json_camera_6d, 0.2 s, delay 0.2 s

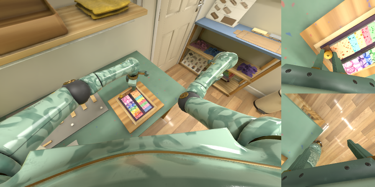R 412 -54 639, 0 52 86, 99 -9 6, 110. L -48 -46 686, -1 51 86, -11 85 -51, 24. Base. Camera 637, 0 -52 -86
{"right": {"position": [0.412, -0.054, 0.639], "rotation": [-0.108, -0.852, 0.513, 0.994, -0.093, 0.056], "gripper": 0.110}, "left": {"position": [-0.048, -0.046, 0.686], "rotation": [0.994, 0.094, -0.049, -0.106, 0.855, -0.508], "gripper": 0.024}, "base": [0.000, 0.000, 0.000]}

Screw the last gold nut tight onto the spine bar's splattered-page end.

{"right": {"position": [0.412, -0.054, 0.639], "rotation": [-0.108, -0.852, 0.512, 0.994, -0.093, 0.056], "gripper": 0.110}, "left": {"position": [-0.047, -0.045, 0.685], "rotation": [0.568, 0.707, -0.422, -0.823, 0.486, -0.293], "gripper": 0.000}, "base": [0.000, 0.000, 0.000]}
